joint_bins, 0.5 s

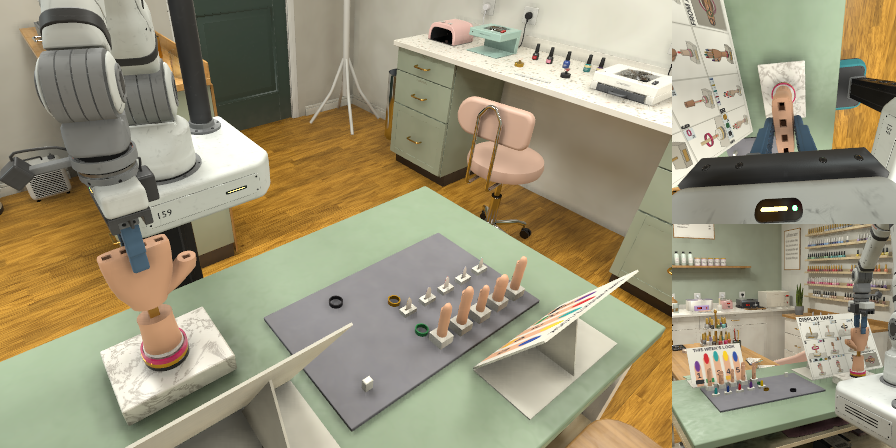R joints 21 12 123 -1 44 70, 443 -149 1094, 0 -1 -100, -100 1 0, 28. Torso joints 601. Base. Camera 975 -214 1478, -66 48 -58, 59 81 0

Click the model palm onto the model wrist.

128 135 132 128 118 128 0 128 128 128 128
